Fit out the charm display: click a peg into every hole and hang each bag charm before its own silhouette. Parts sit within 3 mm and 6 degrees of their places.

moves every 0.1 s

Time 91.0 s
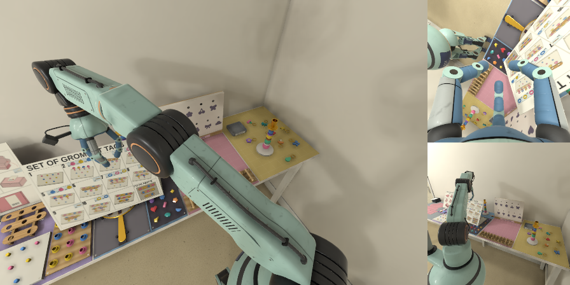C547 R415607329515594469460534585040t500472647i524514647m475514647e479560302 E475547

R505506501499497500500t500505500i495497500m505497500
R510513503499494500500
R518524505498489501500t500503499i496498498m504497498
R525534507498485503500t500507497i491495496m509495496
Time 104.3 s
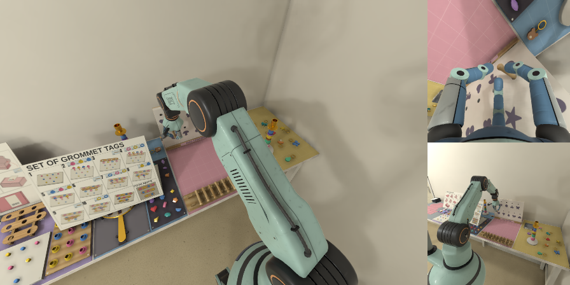C547 R450650402488597522434476572022t500482647i517510646m483509646e503555323 E475547

R498498504t500505500i496498500m504498500
R499499504t500505500i496498500m504498500
Rt500505500i496497500m504498500
Rt500505500i496498500m504498500
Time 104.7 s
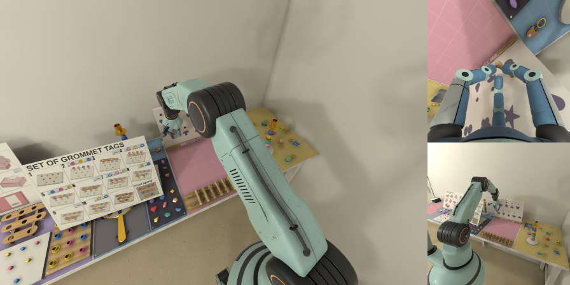C547 R450650403489597521434476572012t500487647i512507647m487507646e503556324 E475547

R499501500t500505500i496498500m504498500
R499503500t500505500i495498500m504498500
R500505500t500505500i496497500m504498500
R500506500t500505500i496497500m504498500
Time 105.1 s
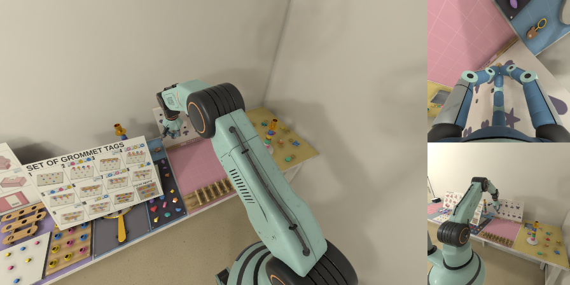C547 R450651403488597522434476572002t500493647i508505647m491505647e503557324 E475547

R500505500i495497500m504498500
R500504500m505497500
Rt500504498i495497497m504497498
Rt500507497i492495495m507496496
R500501500t500508496i491494494m508495495
Rt500506497i493495496m507496496
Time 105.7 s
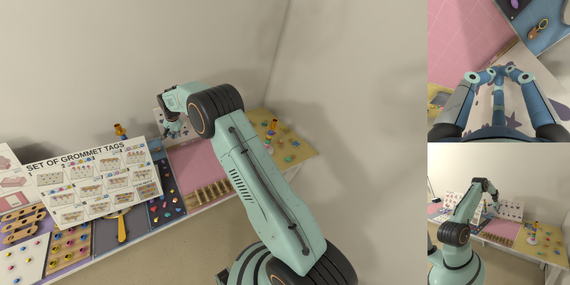C547 R450653403488597522434476572000t500494648i506504648m493504647e503557324 E475547

Rt500507497
hold
R500499500m506496496
R500494500t500503498i496497497m503497497
R500489500500499500500t500499498i500499498m500499498
R501489499500498500500t500486499i512506499m488506500
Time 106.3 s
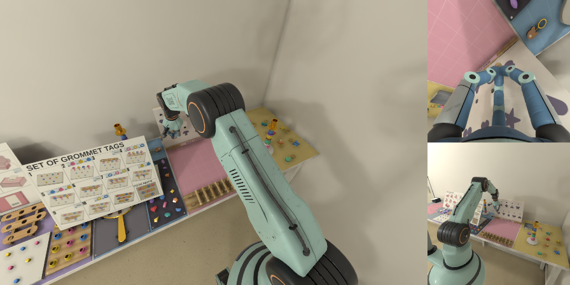C547 R450650403488597521434476571000t500494647i507505647m492505647e503556324 E475547

R503493495500496499500t500485499i513507499m488507500
R507502485499491498500t500487500i511506500
R512510473498487497500
R518515462496486495500m498501500
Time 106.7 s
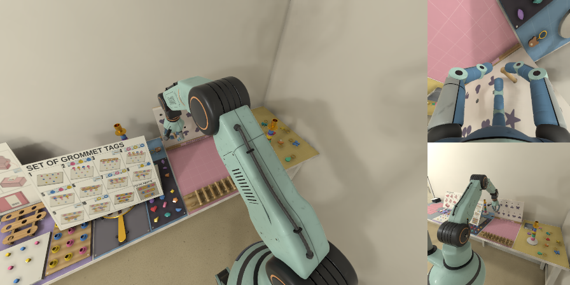C547 R453651396488597519425479563027t500479647i518511646m481511647e505551321 E475547

R522519454495486494500t500499500
R523521452494486494500
R524522451493486495500
R524522451493486495500
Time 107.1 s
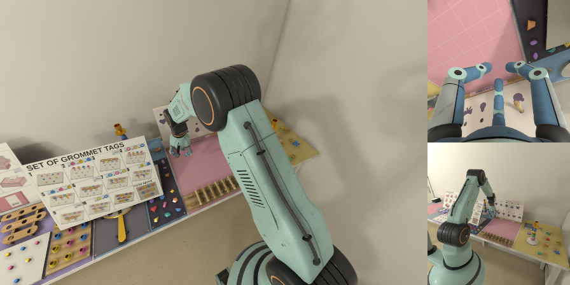C547 R463660376493599509412490546028t500478647i519511647m481511647e507543315 E475547

R524523450493486495500
R523523451494486496500
R522524452494487496500
R521525456494486497500
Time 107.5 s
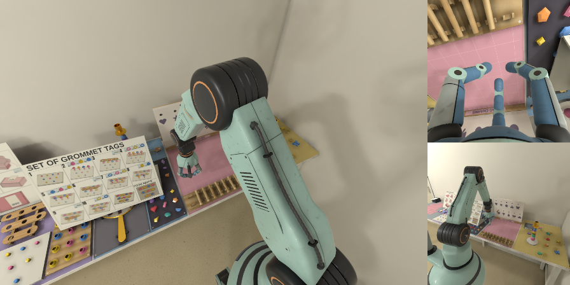C547 R474670354499600500404499527028t500478647i519511647m481511647e508539312 E475547

R519527461495486497500
R514525472496488498500
R508522483498491500500
R505519490499495500500
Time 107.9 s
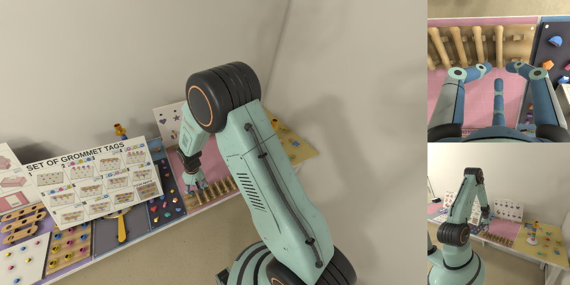C547 R480681341502600495400502509028t500478647i519511647m481511647e505542313 E475547

R504515493
R504509492
R504502491500501501500
R501493492501503501500
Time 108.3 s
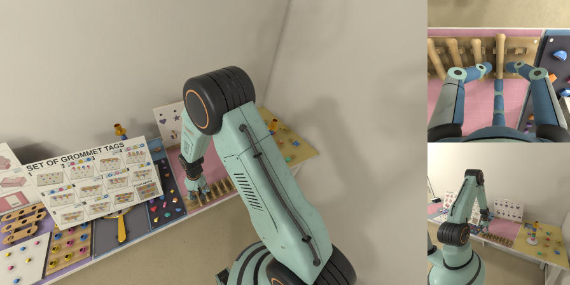C547 R482685337501600495400502508028t500478647i519511647m481511647e504544314 E475547

R498487494501506502500
R497489490502511504500
R497492486503516506500
R499496482505520507500
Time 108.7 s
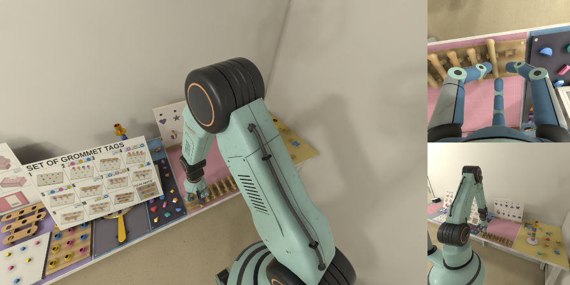C547 R481681333495600498403496524028t500478647i519511647m481511647e506538309 E475547

R503500481506524508500
R509500483507526506500
R514498486507525505500
R515498489507521503500
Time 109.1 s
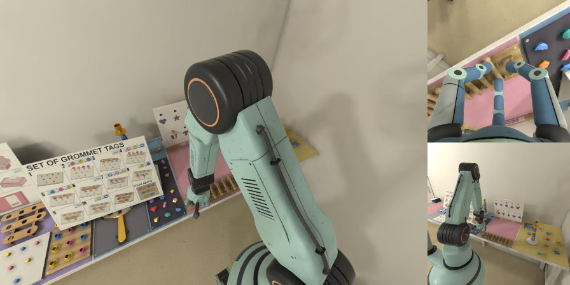C547 R484680326488598512419483556028t500478647i519511647m481511647e507534305 E475547

R516501490506517502500
R513506492504510500500
R508511493502504499500
R503509496
